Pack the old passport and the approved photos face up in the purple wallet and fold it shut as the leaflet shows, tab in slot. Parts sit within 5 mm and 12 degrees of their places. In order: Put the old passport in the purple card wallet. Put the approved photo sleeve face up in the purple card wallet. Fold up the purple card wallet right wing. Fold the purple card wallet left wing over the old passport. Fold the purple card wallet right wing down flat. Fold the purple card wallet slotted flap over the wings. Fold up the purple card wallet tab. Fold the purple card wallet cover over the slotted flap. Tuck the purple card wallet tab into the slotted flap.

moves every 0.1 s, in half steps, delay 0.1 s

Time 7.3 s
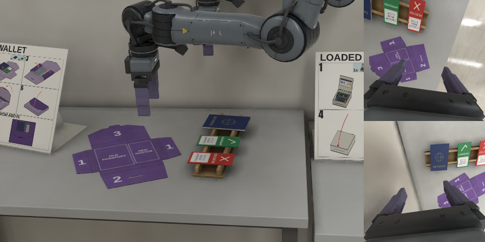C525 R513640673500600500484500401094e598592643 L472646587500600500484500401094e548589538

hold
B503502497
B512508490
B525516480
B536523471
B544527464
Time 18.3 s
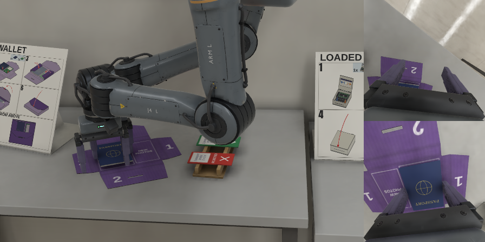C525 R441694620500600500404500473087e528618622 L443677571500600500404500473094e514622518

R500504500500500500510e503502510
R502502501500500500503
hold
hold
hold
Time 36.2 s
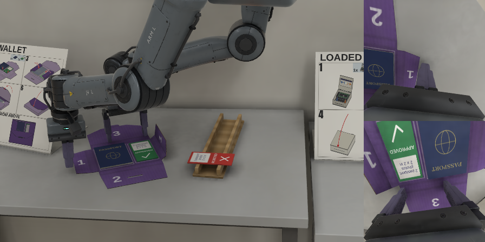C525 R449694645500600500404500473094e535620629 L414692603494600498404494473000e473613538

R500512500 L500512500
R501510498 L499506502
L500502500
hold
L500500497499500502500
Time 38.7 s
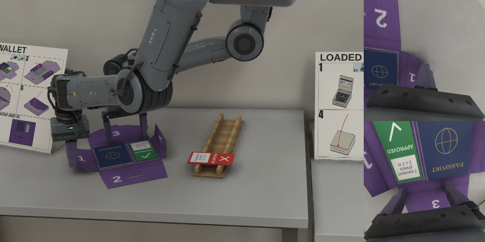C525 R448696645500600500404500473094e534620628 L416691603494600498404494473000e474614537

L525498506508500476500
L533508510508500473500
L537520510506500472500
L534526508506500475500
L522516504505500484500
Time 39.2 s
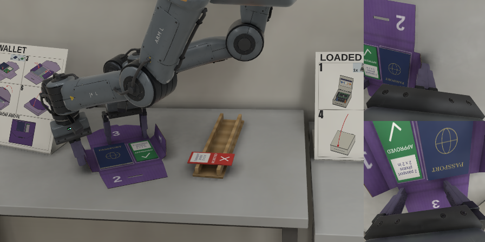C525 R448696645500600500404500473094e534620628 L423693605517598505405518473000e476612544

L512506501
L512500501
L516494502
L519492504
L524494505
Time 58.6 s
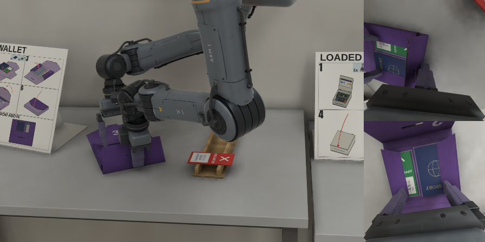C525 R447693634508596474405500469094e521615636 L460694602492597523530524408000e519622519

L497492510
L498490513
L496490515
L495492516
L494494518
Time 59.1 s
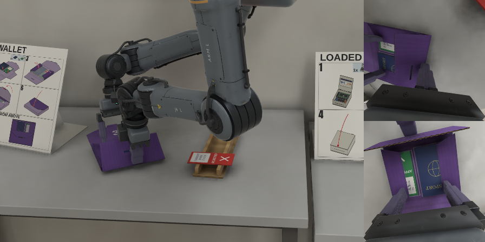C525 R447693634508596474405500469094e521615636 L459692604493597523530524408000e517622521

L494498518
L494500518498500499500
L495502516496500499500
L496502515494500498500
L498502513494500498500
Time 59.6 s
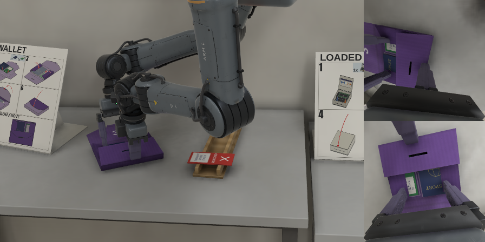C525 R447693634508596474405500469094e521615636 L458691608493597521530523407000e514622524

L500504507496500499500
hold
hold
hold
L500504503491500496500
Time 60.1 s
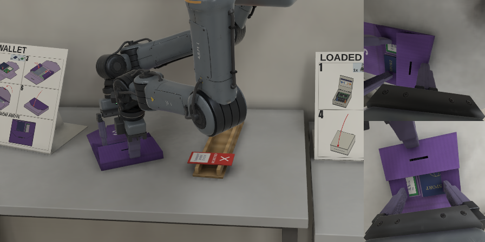C525 R447693634508596474405500469094e521615636 L457691610494598518530519407000e511622526

L499506504482500494500
L501510506482502494500
L499512504484500495500
R507502498 L499512504490500497500
R507494498
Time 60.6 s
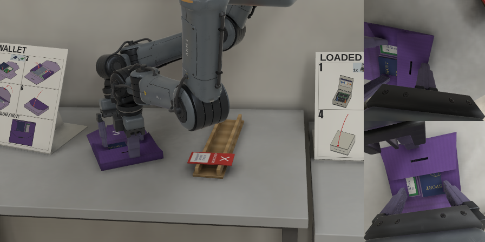C525 R447693634508596474405500469094e521615636 L457691610499600503531503405000e503621531

R507490498497500498500 L500510503
R502488504
R498482516496500499500
R497478530
R496478549500496503500
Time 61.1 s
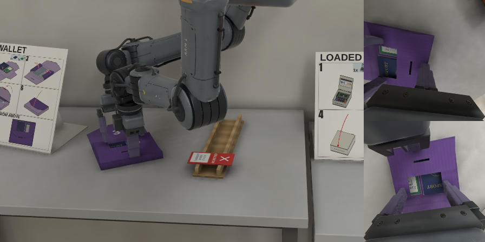C525 R448690635509596472405500469094e520615633 L457691610499600503530503405000e502621532

R495480564502490504460
R491486568504480508460 L503510500495500496500
R489494564507468508460 L503510500491500496500
R488500553508454509460
R486504542510446510460 L503510500497500500500
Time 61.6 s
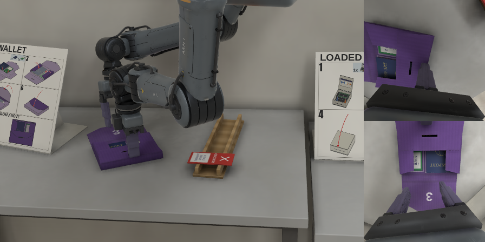C525 R446686651508597476411496455074e516612641 L457691611500600500530500405000e500621534

R487508538508442509460
R484508538510440507460
R484506538510440510467
R485506536508440509500
R487506538508440509500
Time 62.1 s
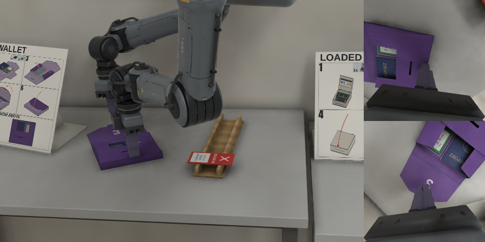C525 R441688663509599491454496411000e512607655 L457691611500600499530499405000e500621534

R484506538510440510500
R485508536508440509500
R484508535508442509500
R485512534510448507500
R486516525508456506500
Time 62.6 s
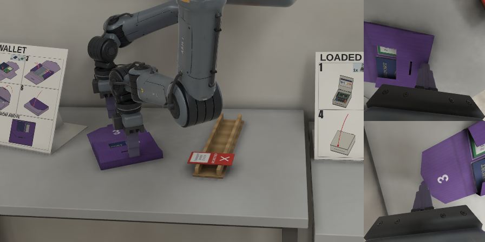C525 R436690673502600503510503401000e510602664 L457691611500600499530499405000e500621534

R490518517504468505500
R492518511502480504500
R495516506
R497512500502498501500
R500508500
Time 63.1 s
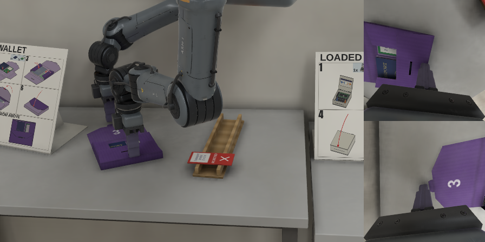C525 R433695676498600506531507405000e509599666 L457691611500600499530499405000e500621534

hold
hold
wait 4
R501502498
hold
hold
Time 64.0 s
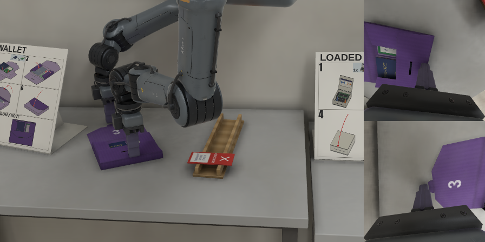C525 R433695676498600507531507405000e508599666 L457691611500600499530499405000e500621534

hold
R503504502
R506508502500502500500
R505508496
R504502491
R504496491
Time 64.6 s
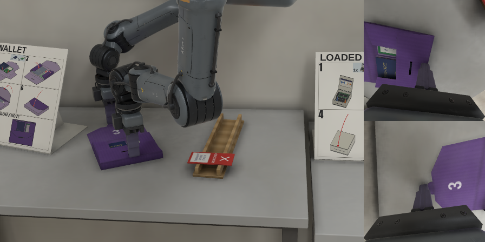C525 R434696676498600507530507405000e509599666 L457691611500600499530499405000e500621534

R504492495
R502494501
R499500504
R499506504
R502510501
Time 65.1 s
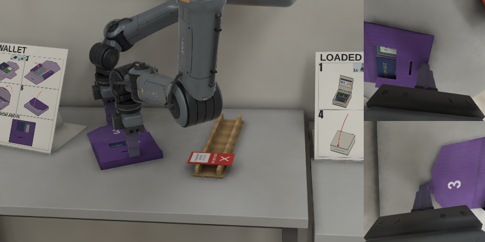C525 R434695676498600507530507405000e509600666 L457691611500600499530499405000e500621534

R505508494
R504500488503500500500
R504496488
R505496486
R506498485
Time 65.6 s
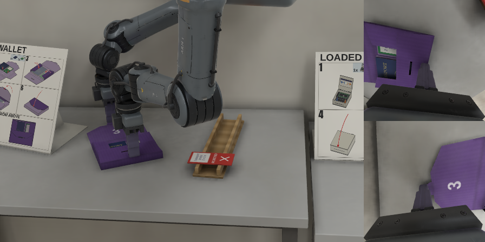C525 R434695676498600509530509405000e510600666 L457691611500600499530499405000e500621534

R506498485
R508498483
R506498485
R504500488
R505502486 L502510497
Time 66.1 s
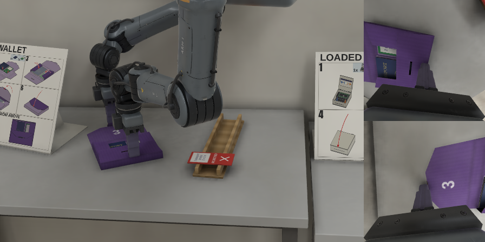C525 R435694673498600508530509405000e511601666 L457691611500600499530499405000e500621534

R506504485
R504504488
R503506492
R502506497
R500498503
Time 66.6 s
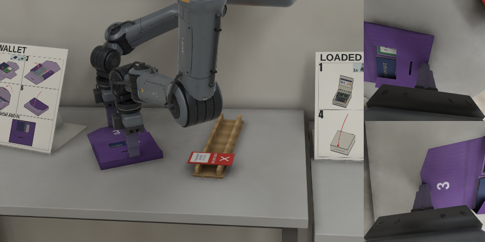C525 R436695670498600508530508405000e512603665 L457691611500600499530499405000e500621534

R500490507
R498488513
R497490518
R496496519
R497504518502500501500
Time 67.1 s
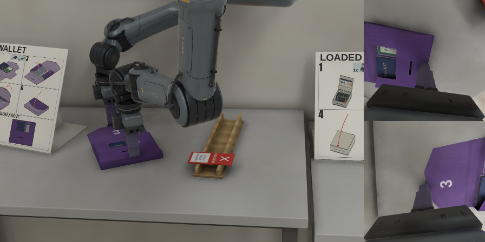C525 R435693673498600508530508405000e512602666 L457691611500600499530499405000e500621534

R498510509
R502512501
hold
hold
hold
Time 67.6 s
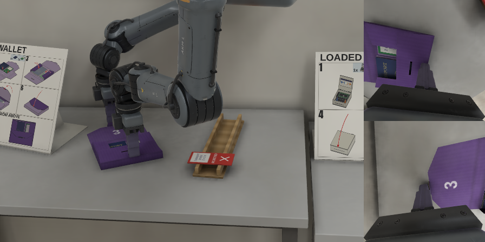C525 R434695674497600509530509405000e511601666 L457691611500600499530499405000e500621534

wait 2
R500502500
Re507510490
Re515520484
Re517522480
Re517522480
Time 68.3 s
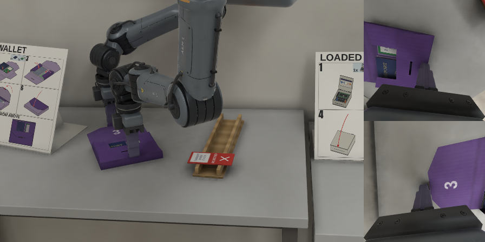C525 R434695674498600508530509405000e512603664 L457691611500600499530499405000e500621534

R500500500500500500500
hold
hold
R503500500
hold
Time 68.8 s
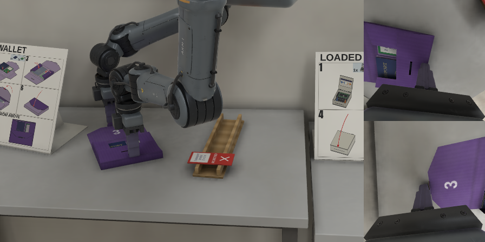C525 R434695674498600508530509405000e514606662 L457691611500600499530499405000e500621534

hold
R501506498498500499500
R502512497496500499500
R503508492
R504502491
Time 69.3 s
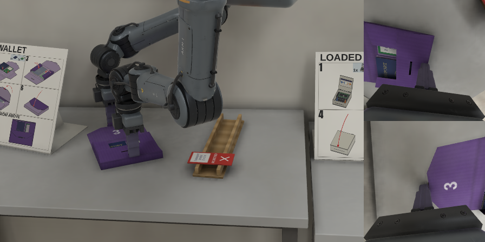C525 R434696674498600507530507405000e514605661 L457691611500600499530499405000e500621534

R503496492
R504490495
R502494501
R500502507
R498506506
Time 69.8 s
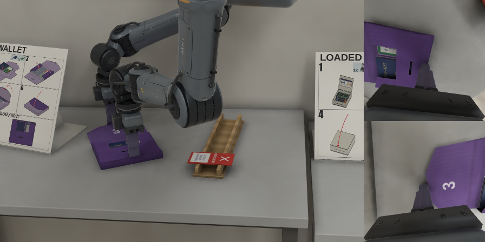C525 R435695674498600507530507405000e515606661 L457691611500600499530499405000e500621534

R500508500
R502506494
R504502491
R504492491
R504482491
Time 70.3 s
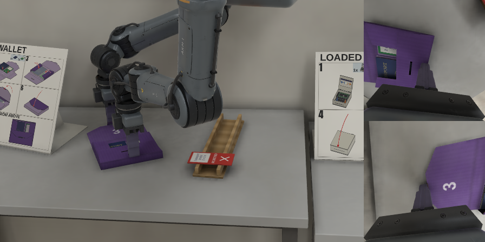C525 R435696673498600507530507405000e514606661 L457691611500600499530499405000e500621534

R504466488
R506450482
R509442472
R511442466
R513448460
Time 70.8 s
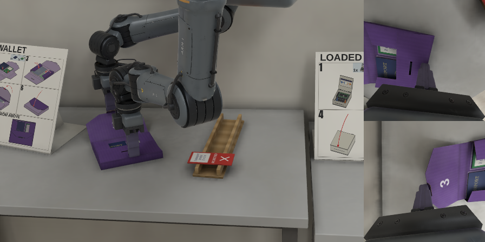C525 R436685670498600507530507405000e518609659 L457691611500600499531499405000e500621534

R515458456
R515470454490500497500
R515482454481500496500e490510427
R518496453475500496500e492508424
R523508450472500497500e494506431
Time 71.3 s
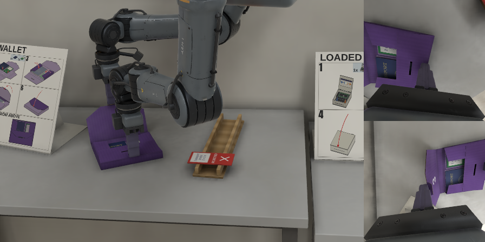C525 R439674659499600500530500405000e518613644 L457691611500600499531499405000e500621534

R522516457472500494500e490500447
R520522467475500494500e484494471
R514546481482500494500e497498518
R513574492493500492500e512502554
R513574502499500492500 L502510497498500499500
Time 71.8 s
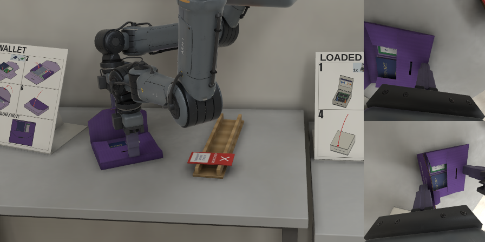C525 R443680649503597477530477407000e516613635 L457691611500600499530499405000e500621534

R512556501501498496500
R506536499
R505524496 L504510495
hold
hold
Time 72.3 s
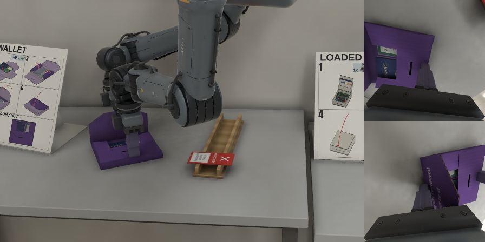C525 R445693650507597477530476408000e518613644 L457691611500600499530499405000e500621534

R505500494
R506496492
R507494488
R508492486
R508494483
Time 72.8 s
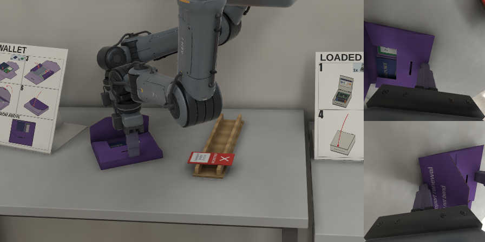C525 R446692649507597477530476408000e519614643 L457691611500600499530499405000e500621534

R508496483
R506498482
R506500482
R508502483
R506504485
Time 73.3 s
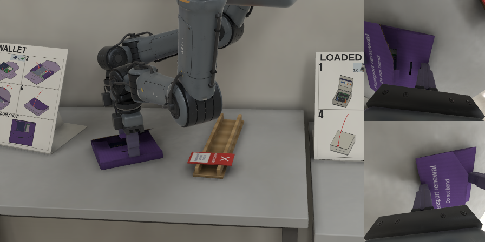C525 R447691645507597477530476408000e520615639 L457691611500600499530499405000e500621534

R506504489
R504504491
R504504491
hold
hold
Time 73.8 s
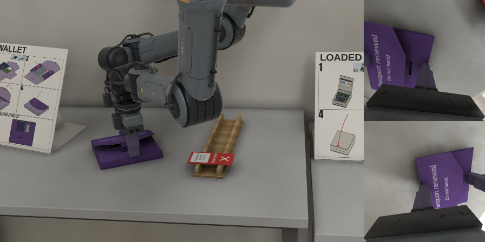C525 R447691643507597477530476408000e521615638 L457691611500600499530499405000e500621534

hold
hold
R505506494
R503508492
R504508491501500498500
R506508489503500500500 L505510494
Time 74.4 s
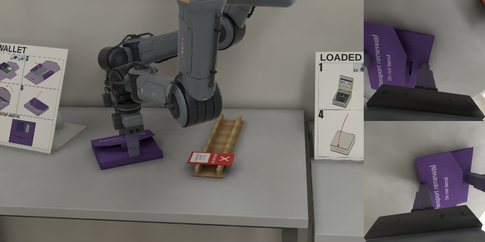C525 R447691643507597477530476408000e521615638 L457691611500600499530499405000e500621534

R506508489506500502500
R504508491508500503500
R505508494506500502500
R505508494506500502500
hold
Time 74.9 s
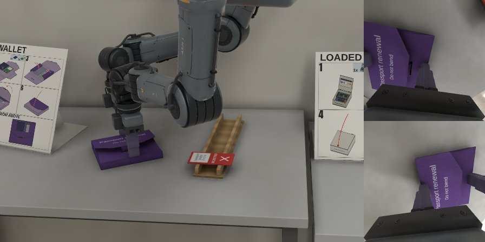C525 R448691642505598484530483406000e524617638 L457691611500600499531499405000e500621534

hold
R505508494
hold
hold
hold
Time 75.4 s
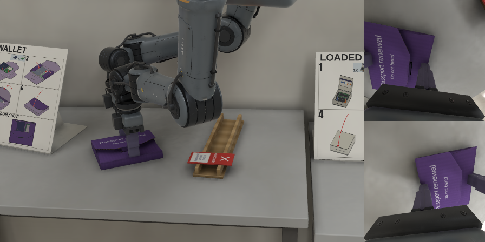C525 R448691642505599485530484406000e525617638 L457691611500600499531499405000e500621534

R505508494
R505508494500500500500
R505508494504500501500
R505508494509500502500
R505508494509500502500
R505508494508500503500
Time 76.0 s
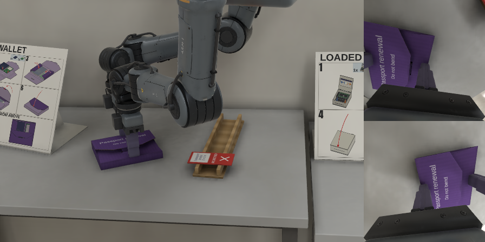C525 R448691642504599488530487406000e527618639 L457691611500600499531499405000e500621534

R505508494508500503500
R505508494510500503500 L504510495
R504508495510500503500
R504510495510500503500
hold
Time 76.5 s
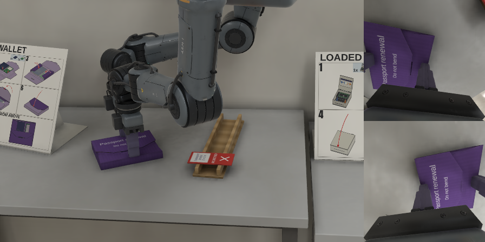C525 R448691641501600497530497405000e531618642 L457691611500600499531499405000e500621534

hold
R504504495
R505496496
hold
hold
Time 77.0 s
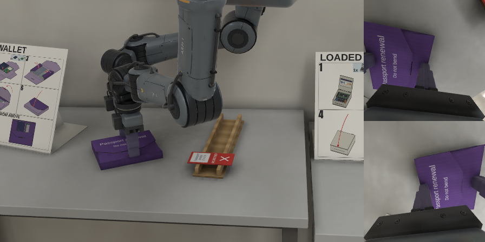C525 R448690641500600500530500405000e532619642 L457691611500600499531499405000e500621534

R500498500502500501500
hold
hold
hold
R502494501 L505502494
R502484501 L506494492
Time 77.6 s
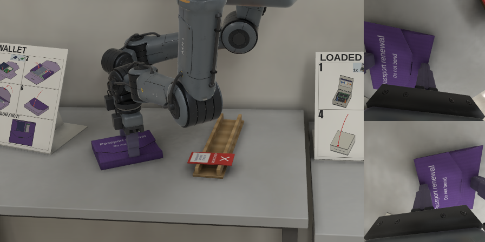C525 R448690641500600501530501405000e532619642 L457691611500600499531499405000e500621534

R501468508 L509476484
R503452520500500503540 L514460475500500500540
R508442529501500506540 L524454458500500500540
R516444535502500504540 L536454442500500500540
R517458530502500504540 L544460435498500499540
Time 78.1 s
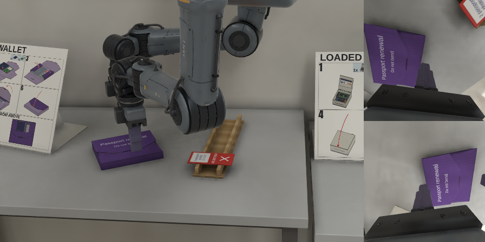C525 R449679645497600501530502405000e534620636 L460684605500600499531499405005e501622526

R514474521500500503540 L541466438498500499540
R509486512502500501540 L534476455498500499540
R503496502500500500540 L523486470500500500540
R499500502500500500540 L510494487500500500532
hold
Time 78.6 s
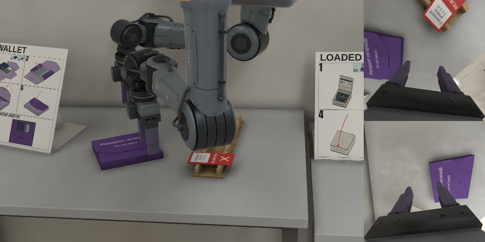C525 R452673650495600502530503405068e535621629 L470675591500600499530499405077e505623509

hold
L500500500
hold
hold
hold
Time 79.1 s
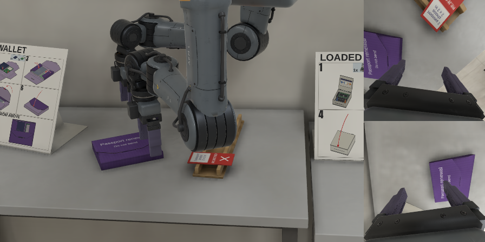C525 R452673650495600502530503405094e535621630 L470675591501600499530499405094e505622509

R498500499
hold
hold
hold
hold
hold
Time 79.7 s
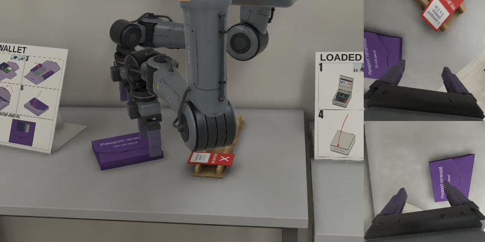C525 R452672650495600502530503405094e535621630 L470675591501600499530498405094e505622509

hold
hold
hold
hold
hold
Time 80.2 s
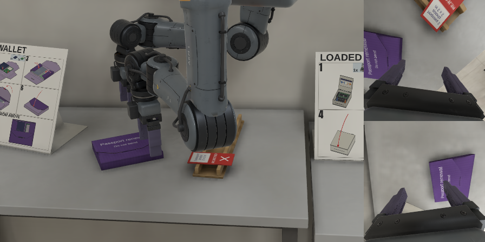C525 R452673650495600502530503405094e535621630 L470675591501600499530498405094e505622509

done
